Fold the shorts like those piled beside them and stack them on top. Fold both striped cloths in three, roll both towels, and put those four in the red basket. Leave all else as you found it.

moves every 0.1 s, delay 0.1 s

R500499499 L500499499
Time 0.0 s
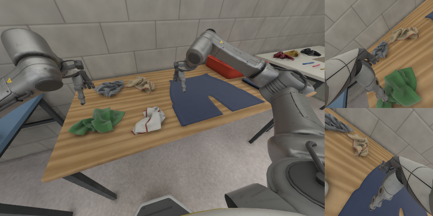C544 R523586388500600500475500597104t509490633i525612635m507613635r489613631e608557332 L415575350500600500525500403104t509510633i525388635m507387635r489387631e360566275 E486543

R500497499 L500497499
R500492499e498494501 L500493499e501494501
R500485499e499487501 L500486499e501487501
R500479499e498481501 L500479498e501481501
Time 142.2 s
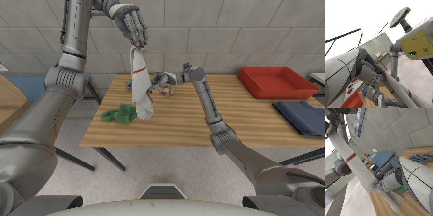C549 R482588357427531439436500577000t517543634i527553636m508552636r489551631e571623303 L477538358544582463438558553000t516462635i525447635m509446637r488449631e413563330 E500549

Rt504535483 Lt505461481
Rt504535483 Lt505461481
Rt504535483 Lt505461481
R504499500501501499500t504535483 L501499499500499500500t505461481
R512497502503504497500t504535483 L502501501501497501500t505461481
R520495504505506495500t504535483 L503502502501495501500t505461481
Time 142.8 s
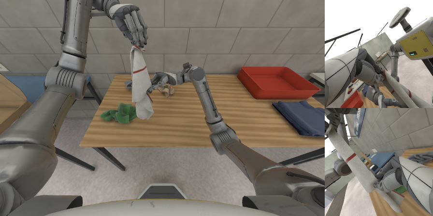C549 R483588357427531439436500577000t517543634i527553636m508552636r489551631e571623303 L478538358544582463437558552000t516462635i525447635m509446637r488449631e413563330 E500549

R523494504506507494500t504535483 L503502502501494501500t505461481
R523495504506506493500t504535483 L503503503500494501500t505461481
R523495505505506493500t504535483 L502503503500494501500t505461481
R522494505505507494500t504535483 L502503503501494502500t505461481
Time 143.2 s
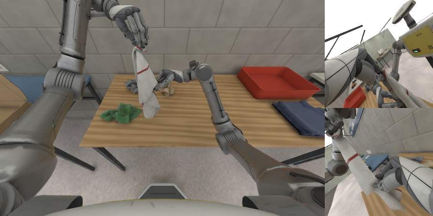C549 R491587359425542449443499582000t517542634i527553636m508552636r489551631e578621303 L478540360546583467433556548000t516462635i525447635m509446637r488449631e411564330 E500549

R520493503505507494500t504535483 L503502503501494502500t505461481
R519493502505506494500t504535482 L503502503501494501500t505461481
R519493502506506494500t504535482 L503503503501493501500t505461481
R519492503506506494500t504535482 L502503503500493501500t505461481
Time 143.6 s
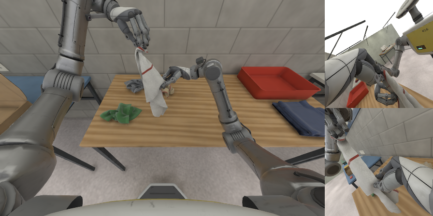C549 R500585362424551459451498587000t517542634i527553635m508551635r489551631e585619303 L480541362546584472427554542000t516462635i525447635m509446637r488449631e410565329 E500549

R519492503505507493500t504535482 L502503503500494501500t505461481
R518492503505507493500t504535482 L502503503501494501500t505461481
R517491502505507494500t504535482e508494502 L503503503501494501500t505461481
R516490502506506494500t504535482 L503502503501494501500t505461481
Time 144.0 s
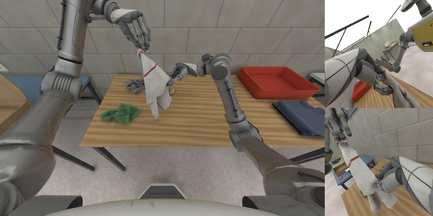C549 R508582364426561471460495591000t517542634i527553635m508551635r489551631e591616303 L481543364547585476423553536000t516462635i525447635m509446637r488449631e408567328 E500549

R516489502506506494500t504535482 L502502503501494501500t505461481
R516489503505506493500t504535482 L502502503500494502500t505461481
R516489503505507493500t504535482 L502503503500494502500t505461481
R515489502506507494500t505535483 L502503503501494501500t505461481
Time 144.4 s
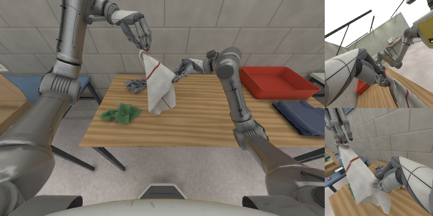C549 R514579366430569483468491594000t517542634i527553635m508551635r489551631e595613304 L482544366547586481419551529000t516462635i525447635m509446637r488449631e406568327 E500549

R514489502506507494500t505536483 L502503503501494501500t505461481
R513488502505506494500t505536483 L502502502501494501500t505461481
R512487502505506494500t505536482 L503502503501493501500t505461481
R513487503505507493500t505536482 L503503503501493501500t505461481
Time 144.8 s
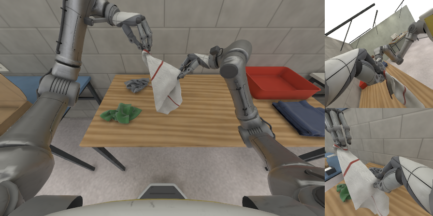C549 R521574368435576495476485596000t517542635i527553635m508551635r489551631e599609305 L482546368547587486416549522000t516462635i525447635m509446637r488449631e405569326 E500549

R512487503506507493500t505536482 L503503503500494501500t505461481
R512487502506507494500t505536482 L502502503500494501500t505461481
R511486502505506494500t505536482 L502502503501494501500t505461481
R510485502505506494500t505536482 L502503503501494502500t505461481
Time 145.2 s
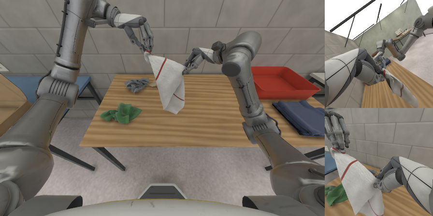C549 R526570370443582507484480597000t517542635i527553635m508551635r489551631e602604307 L484547370547588490414548515000t516462635i525447635m509446637r488449631e403570326 E500549

R509485503506507493500t505536482 L502503503501494502500t505461481
R509486503506507493500t505536482 L502503503500494501500t505461481
R509485502505507494500t505536482 L502502503500494501500t505461481
R508485502505507494500t505536482 L502502503501494501500t505461481
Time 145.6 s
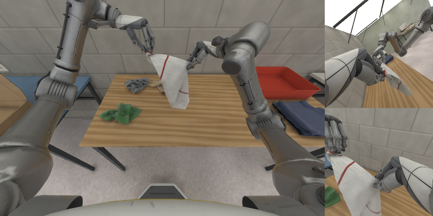C549 R530564372452585519490473596000t517542635i527553635m508551635r489551631e604598309 L485549373546589495411546507000t516462635i525447635m509446637r488449631e402571325 E500549

R507485502505507494500t505536482 L502502503501494501500t505461481
R506484503506506494500t505536482 L502503503501494501500t505461481i494521489
R505483503506506493500t505536482 L502503503501493502500t505461481
R505483503506507493500t505536482 L503502503501494502500t505461481
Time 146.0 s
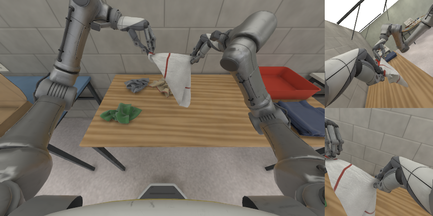C549 R534558374461587529497467594000t517542635i526553635m508551635r489551631e605592312 L486550375544590499410544500000t516462635i525447635m509446637r488449631e401572324 E500549

R505484502505507494500t505536482 L502502503500494501500t505461482
R505486502505506495500t505536482 L502502503500495501500t505461482
Rt505537482 Lt505461482
Rt505537482 Lt505461481
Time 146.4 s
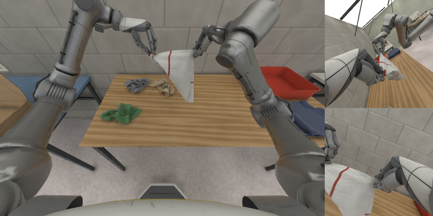C549 R536552376472588539502460592000t517542635i526553635m508551634r489551631e605586316 L487552377543590503410543493000t517461635i526446636m509445637r488449631e400572324 E500549

Rt505537482 Lt505461481i493522489
Rt505537482 Lt505461481
Rt505537482 Lt505461481
Rt505537482 Lt505461481
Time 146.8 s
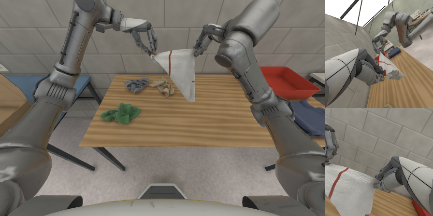C549 R536552377473587540503459591000t517541635i526553635m508551634r489551631e605585316 L487552377542591504410542492000t517461635i526446636m509445637r488449631e400572324 E500549

Rt505537482 Lt505461481
Rt505537482 Lt505461481
Rt505537482 Lt505461481
Rt505537482 Lt505461481
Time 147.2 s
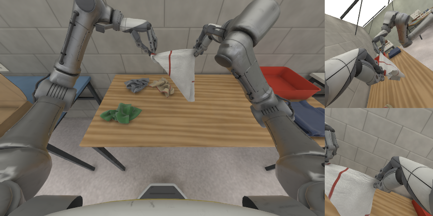C549 R537552377473587540503459591000t517541635i526553635m508551634r489551631e605585316 L487552377542591504410542492000t517461635i525446636m509445637r488449631e400572324 E500549

Rt505537482 Lt505461481
Rt505537482 Lt505461481
Rt505537482 Lt505461481
Rt505537482 Lt505461481
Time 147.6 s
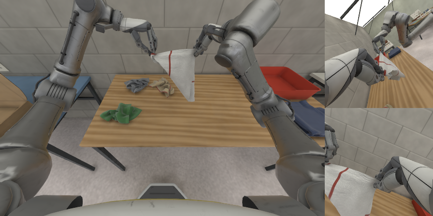C549 R537552377473587540503459591000t517541635i526553635m508551634r489551631e605585316 L487552377542591504410542492000t517461635i525446636m509445637r488449631e400572324 E500549

Rt505537482 Lt505461481
Rt505537482 Lt505461481
Rt505537482 Lt505461481
Rt505537482 Lt505461481
Rm498496498r500505500 Lt505461481
Rm499507500r500507500 Lt505461481
Rr501507500 Lt505461481
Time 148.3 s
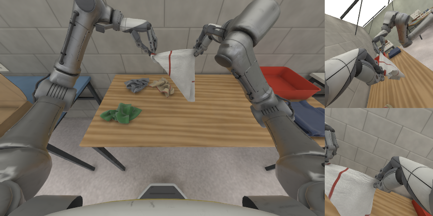C549 R537552377473587540503459591000t517542635i527553635m507552634r489554631e605585316 L487552377542591504410542492000t517461635i525446636m509445637r488449631e400572324 E500549

Rm500507500r501507500 Lt505461481
Rm499507500r500507499 Lt505461481
Rm499507500r500507499 Lt505461481
Rm500507499r500508500 Lt505461481
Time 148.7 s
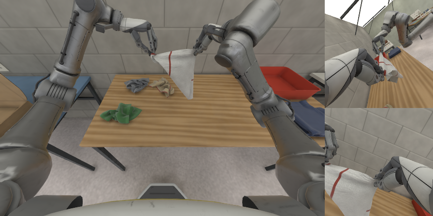C549 R537552377473587540503459591000t518545634i527554636m506562635r489563630e605585316 L487552377542591504410542492000t517461635i525446636m509445637r488449631e400572324 E500549

Rm500508500r500510501 Lt505461481
Rm500509500r500511501 Lt505461481
Rm500510501r500511501 Lt505461481
Rm500510501r499511501 Lt505461481
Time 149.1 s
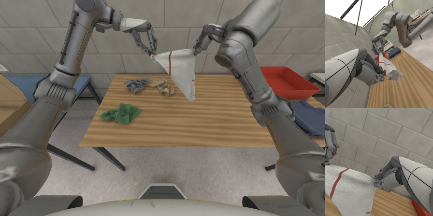C549 R537552377473587540503459591002t518545634i527555636m506572634r489575631e605585316 L487552377542591504410542492000t517461635i525446636m509445637r488449631e400572324 E500549

Rm501511501r499511500 Lt505461481
Rm501511501r500509500 Lt505461481
Lt505461481
Rm500504500r500502500 Lt505461481
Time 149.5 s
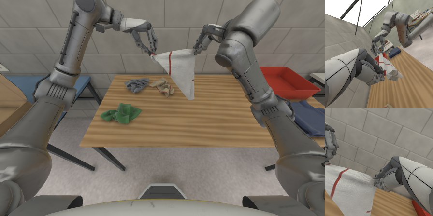C549 R537552377473587540503459591009t518545634i527555636m507586636r489588632e605585316 L487552377542591504410542492000t517461635i525446636m509445637r488449631e400572324 E500549

Lt505461481
Lt505461481
Lt505461481
Lt505461481
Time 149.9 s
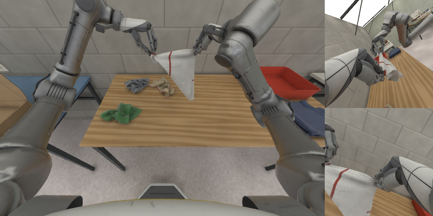C549 R537552377473587540503459591010t518546634i527555636m507588636r489589632e605585316 L487552377542591504410542492000t517461635i525446636m509445637r488449631e400572324 E500549

Lt505461481
Lt505461481
Lt505461481
Lt505461481
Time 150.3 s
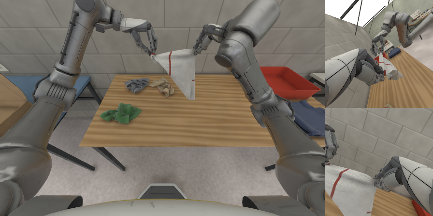C549 R537552377473587540503459591010t518546634i527555636m507588636r489589632e605585316 L487552377542591504410542492000t517461635i525446636m509445637r488449631e400572324 E500549

Lt505461481
Lt505461481
Lt505461481
Lt505461481
